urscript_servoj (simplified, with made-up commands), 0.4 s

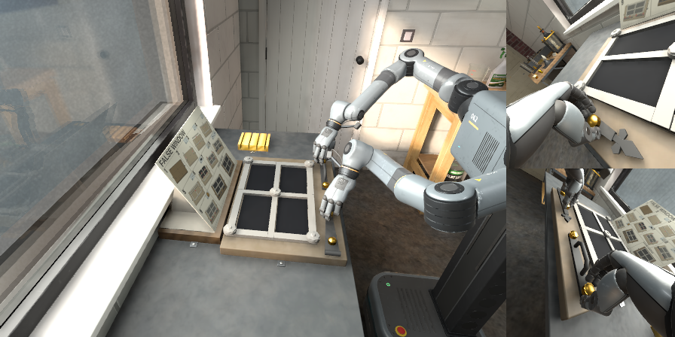R joints 81 86 -99 117 98 -25 -10, 550 -228 29, 1 2 -100, 64 77 1, 27, tips 17 25 123, 26 69 124, 6 69 125, -13 41 66. L joints 74 44 -85 110 55 -105 142, 551 101 28, 0 0 -100, -50 -87 0, 28, tips 16 -25 124, 26 -70 125, 6 -69 124, -13 -40 66. Torso joints 666. Base. Camera 704 862 718, 12 -81 -57, -99 -13 -1
right: servoj([1.4072, 1.5028, -1.7295, 2.0467, 1.7068, -0.4437, -0.1672])
right: rq_move(182)
right: set_thumb([0.017, 0.025, 0.123])
right: set_index([0.026, 0.069, 0.124])
right: set_middle([0.006, 0.069, 0.125])
right: set_ring([-0.013, 0.041, 0.066])
left: servoj([1.2831, 0.7629, -1.4770, 1.9163, 0.9617, -1.8374, 2.4750])
left: rq_move(180)
left: set_thumb([0.016, -0.025, 0.124])
left: set_index([0.026, -0.070, 0.125])
left: set_middle([0.006, -0.069, 0.124])
left: set_ring([-0.013, -0.040, 0.066])
set_torso([0.666])
set_base([0.000, 0.000, 0.0000])

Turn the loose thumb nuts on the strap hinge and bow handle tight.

right: servoj([1.4107, 1.5146, -1.7653, 2.0809, 1.5218, -0.4109, 0.0612])
right: rq_move(243)
right: set_thumb([0.017, 0.034, 0.123])
right: set_index([0.025, 0.061, 0.125])
right: set_middle([0.006, 0.061, 0.124])
right: set_ring([-0.013, 0.040, 0.066])
left: servoj([1.2858, 0.7877, -1.4918, 1.9464, 0.9266, -1.7985, 2.4146])
left: rq_move(207)
left: set_thumb([0.017, -0.030, 0.123])
left: set_index([0.025, -0.062, 0.124])
left: set_middle([0.006, -0.063, 0.124])
set_base([0.000, 0.000, -0.0001])
